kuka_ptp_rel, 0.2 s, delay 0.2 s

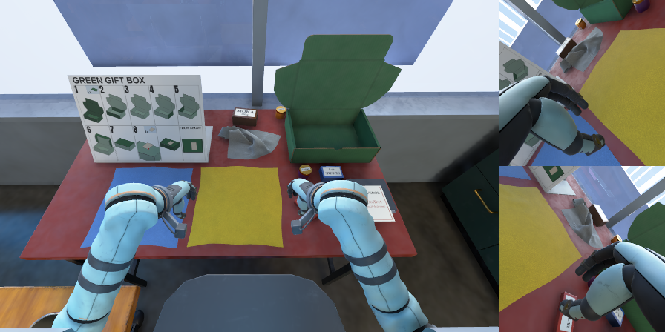R joints 2 13 -25 134 39 -112 52, 343 -123 940, 0 0 -100, 96 27 0, 39, tips 13 15 104, 18 65 105, 3 67 105. L joints -1 17 -19 137 45 -111 50, 335 159 944, 0 0 -100, -96 27 0, 40, tips 13 -14 104, 18 -66 105, 4 -67 105. Torso joints 343. Base. Head 0 52. Camera 86 0 1464, 58 0 -81, 0 -100 0

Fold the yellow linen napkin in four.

R: PTP_REL {A1 -1.12, A2 2.68, A3 -3.13, A4 -1.71, A5 -1.53, A6 7.20, A7 -3.75}
R: GRIP(20.2)
R: SET_thumb({thumb_x -0.9, thumb_y -6.3, thumb_z 1.2})
R: SET_index({index_x 0.0, index_y 2.8, index_z 0.3})
R: SET_middle({middle_x 0.0, middle_y 0.3, middle_z -0.1})
L: PTP_REL {A1 -1.93, A2 2.98, A3 -1.45, A4 -2.25, A5 -1.11, A6 7.96, A7 -5.80}
L: GRIP(22.9)
L: SET_thumb({thumb_x 0.0, thumb_y 2.5, thumb_z 0.2})
L: SET_index({index_x 0.0, index_y 1.0, index_z -0.1})
L: SET_middle({middle_x 0.0, middle_y 1.8, middle_z 0.3})
